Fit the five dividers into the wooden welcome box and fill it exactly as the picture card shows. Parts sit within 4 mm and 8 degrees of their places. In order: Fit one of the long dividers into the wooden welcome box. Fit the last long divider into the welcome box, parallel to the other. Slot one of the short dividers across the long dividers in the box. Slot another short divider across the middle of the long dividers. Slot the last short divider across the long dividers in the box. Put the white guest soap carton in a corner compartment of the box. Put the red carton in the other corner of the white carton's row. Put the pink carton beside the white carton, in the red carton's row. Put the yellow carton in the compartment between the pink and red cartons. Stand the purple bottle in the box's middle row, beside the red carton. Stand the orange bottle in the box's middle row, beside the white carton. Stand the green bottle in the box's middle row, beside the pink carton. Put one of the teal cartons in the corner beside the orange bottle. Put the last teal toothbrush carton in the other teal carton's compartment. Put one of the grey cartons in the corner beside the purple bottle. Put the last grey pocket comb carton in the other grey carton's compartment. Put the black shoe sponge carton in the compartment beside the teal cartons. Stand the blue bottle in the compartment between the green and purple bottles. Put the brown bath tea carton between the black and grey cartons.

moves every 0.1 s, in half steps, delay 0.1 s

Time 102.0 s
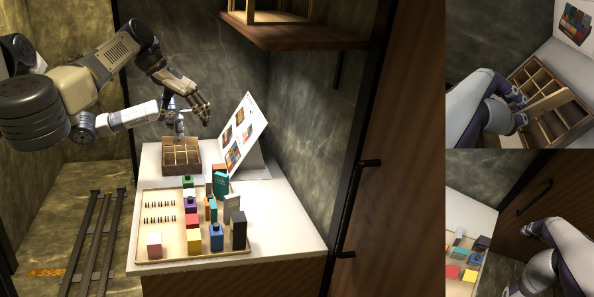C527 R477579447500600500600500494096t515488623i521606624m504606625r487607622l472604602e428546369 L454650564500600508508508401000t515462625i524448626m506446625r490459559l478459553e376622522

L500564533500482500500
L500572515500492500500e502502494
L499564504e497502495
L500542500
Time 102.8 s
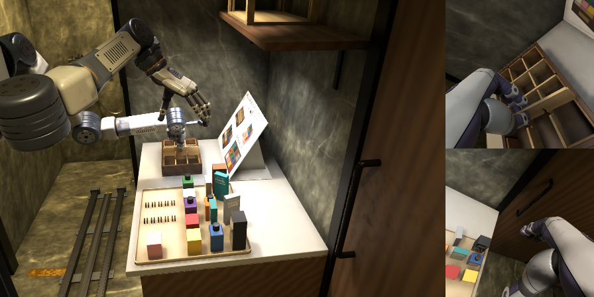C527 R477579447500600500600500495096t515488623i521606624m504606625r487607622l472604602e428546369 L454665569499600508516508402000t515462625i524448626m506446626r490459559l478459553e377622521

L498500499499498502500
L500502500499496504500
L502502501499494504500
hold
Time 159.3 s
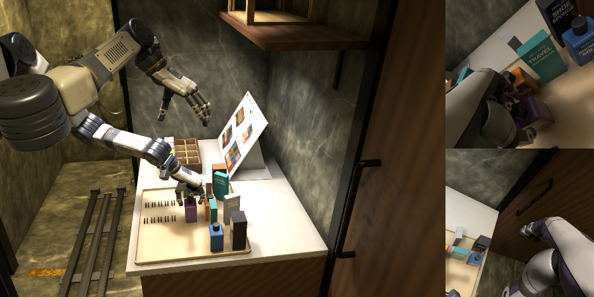C527 R477579447500600500600500494096t515488623i521606624m504606625r487607622l472604602e428546369 L475671480497600500402497479033t515486624i515421625m506457575r490460566l479461560e380622519

hold
Lt500495500i500505500
hold
Li500505500
Lt500496500i500505500
Li500505500
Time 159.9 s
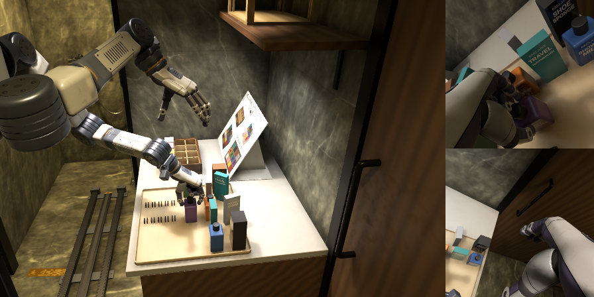C527 R477579447500600500600500495096t515488623i521606624m504606625r487607622l472604602e428546369 L475671480497600500402497479026t515482624i515425625m506457574r490460566l479461560e380622519

Lt500501500i500505500
Lt500496499
Lt500487498i501512498m500500497r500500498l500500498
Lt501478495i502518495r500500497l501500497
Lt502478495i503520494m501500497
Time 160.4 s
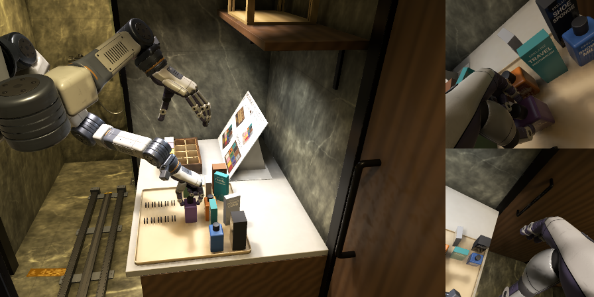C527 R477579447500600500600500494096t515488623i521606624m504606625r487607622l472604602e428546369 L475671480497600500402497479023t515481624i515428626m506457573r490460565l478461559e380622519

L500488500t502477495i503522494m501500497r500500497l501499497
L500464500m500500497r500500497e509490515
L501434502m500500497l500500498e513486520
L499410504m500500497r500500497l500500498
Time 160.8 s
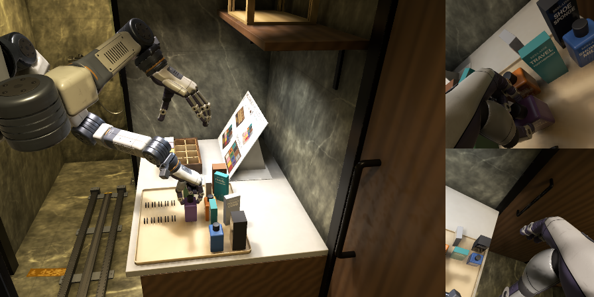C527 R477579447500600500600500494096t515488623i521606624m504606625r487607622l472604602e428546369 L475667480497600500402497479022t515479624i515428625m506457569r490460561l479460555e382620521

L495404519
L490410547m500500497r500499497l500499498
L482430578
L478454600m500500497l500499498
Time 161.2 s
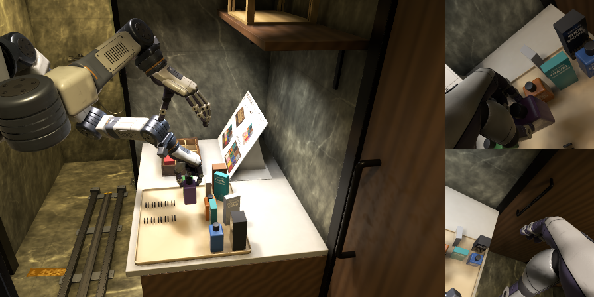C527 R477579447500600500600500494096t515488623i521606624m504606625r487607622l472604602e428546369 L473649486497600500402497479022t515479624i515428625m507457566r490460558l479460553e382616529

L473474611m500499498r499499498
L474482615
L474484615e447452577
L474482615m500499499r500498499l500499499
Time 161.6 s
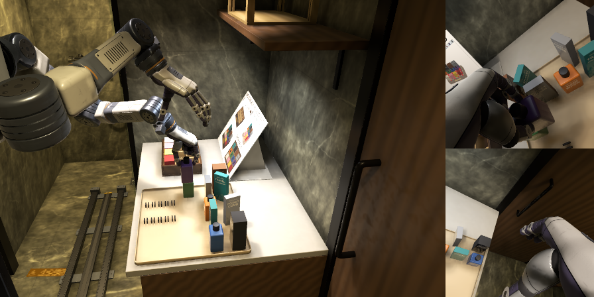C527 R477579447500600500600500495096t515488623i521606624m504606625r487607622l472604602e428546369 L468644508497600500402497479022t515479624i515428625m507456563r490459556l478459551e372609544

L472484615
L472486615
L474484617
L474484617
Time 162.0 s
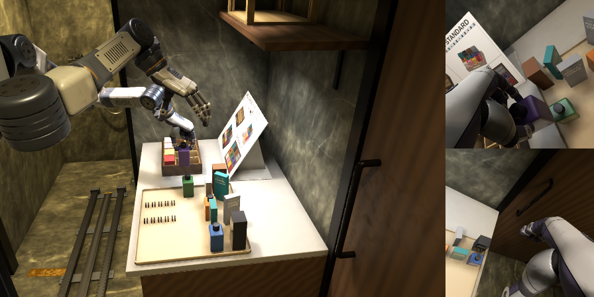C527 R477579447500600500600500494096t515488623i521606624m504606625r487607622l472604602e428546369 L463641531497600499402497480023t515479624i515428625m506455562r490457556l478458551e361598556

L474488615
L475498611500502500500
L478516593
L484542570
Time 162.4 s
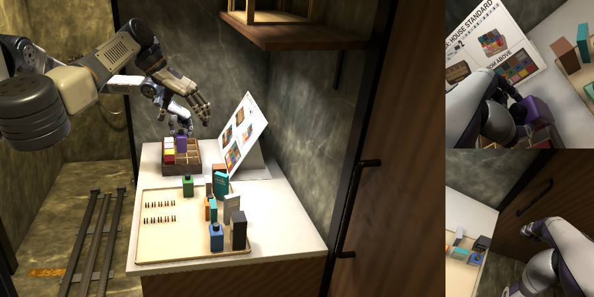C527 R477579447500600500600500495096t515488623i521606624m504606625r487607622l472604602e428546369 L458640554497600499402497480023t515479624i515428625m506455562r490457556l478458551e353588563

L489560543
L495560519
L499544504
L501522498
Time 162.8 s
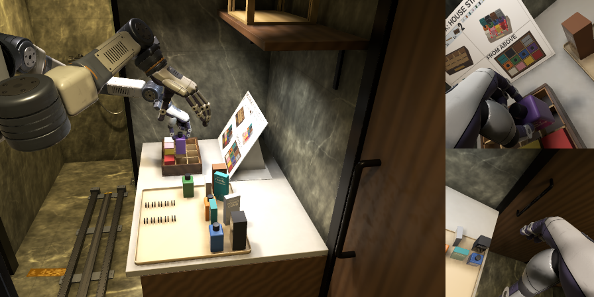C527 R477579447500600500600500494096t515488623i521606624m504606625r487607622l472604602e428546369 L456650561497600499402497480023t515479624i515428625m506455562r490457556l478458551e352591561

hold
hold
L500504500500498500500
L501512502500496500500
